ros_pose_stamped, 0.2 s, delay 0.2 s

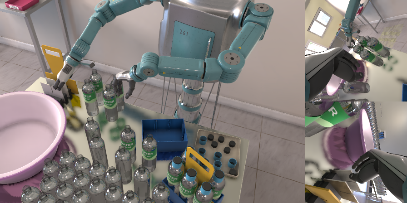R 512 -500 120, 14 -48 -87, 98 22 3, 15, tips 15 32 124, 21 62 125, 4 61 125. L 495 -121 246, 18 -6 -98, 3 100 -6, 19, tips 15 -30 125, 21 -64 125, 4 -64 125. Base. Camera 1123 385 1003, -61 -36 -71, -52 85 2
right_pose: {position: {x: 0.5123, y: -0.5000, z: 0.1197}, orientation: {x: 0.609, y: 0.751, z: -0.147, w: 0.210}}
right_gripper: {position: 0.0150}
right_thumb: {thumb_x: 0.0148, thumb_y: 0.0317, thumb_z: 0.1242}
right_index: {index_x: 0.0211, index_y: 0.0620, index_z: 0.1251}
right_middle: {middle_x: 0.0042, middle_y: 0.0615, middle_z: 0.1253}
left_pose: {position: {x: 0.4946, y: -0.1207, z: 0.2458}, orientation: {x: 0.014, y: 0.996, z: -0.029, w: 0.089}}
left_gripper: {position: 0.0186}
left_thumb: {thumb_x: 0.0152, thumb_y: -0.0300, thumb_z: 0.1246}
left_index: {index_x: 0.0210, index_y: -0.0637, index_z: 0.1253}
left_middle: {middle_x: 0.0042, middle_y: -0.0635, middle_z: 0.1255}
base: {forward: 0.0000, left: 0.0000, turn_left: 0.000}

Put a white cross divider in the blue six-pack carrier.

right_pose: {position: {x: 0.5160, y: -0.5112, z: 0.0998}, orientation: {x: 0.609, y: 0.751, z: -0.147, w: 0.210}}
right_gripper: {position: 0.0147}
right_thumb: {thumb_x: 0.0147, thumb_y: 0.0320, thumb_z: 0.1246}
right_index: {index_x: 0.0211, index_y: 0.0622, index_z: 0.1252}
right_middle: {middle_x: 0.0042, middle_y: 0.0617, middle_z: 0.1253}
left_gripper: {position: 0.0185}
left_thumb: {thumb_x: 0.0153, thumb_y: -0.0300, thumb_z: 0.1246}
left_index: {index_x: 0.0210, index_y: -0.0633, index_z: 0.1258}
left_middle: {middle_x: 0.0042, middle_y: -0.0634, middle_z: 0.1255}
base: {forward: 0.0000, left: 0.0001, turn_left: 0.000}
